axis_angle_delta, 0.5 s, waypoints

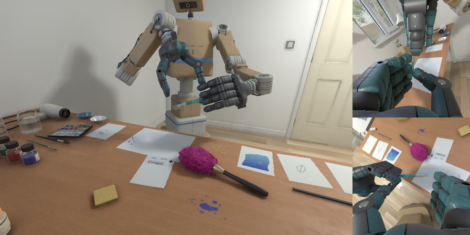R 547 -295 219, 48 12 -87, -24 -93 -26, 118, tips 0 -74 180, 43 70 183, 14 70 183, -14 70 183, -43 70 183. L 614 -229 171, -11 -98 -18, -86 18 -47, 0, tips 0 16 178, 43 -9 183, 14 -9 183, -14 -9 183, -43 -8 183. Camera 1158 -595 332, -86 38 -35, 40 92 2

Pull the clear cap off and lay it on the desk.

right position: 0.4 -1.0 -0.6; rotation: -0.40 -0.06 0.91 18.9; gripper: 7.6; thumb: 0.0 2.2 0.0; index: 0.0 -2.3 0.0; middle: 0.0 -2.3 0.0; ring: 0.0 -2.3 0.0; little: 0.0 -2.3 0.0
left thumb: 0.0 -1.9 -0.8; index: 0.0 0.9 -0.4; middle: 0.0 0.9 -0.4; ring: 0.0 0.9 -0.4; little: 0.0 0.9 -0.4
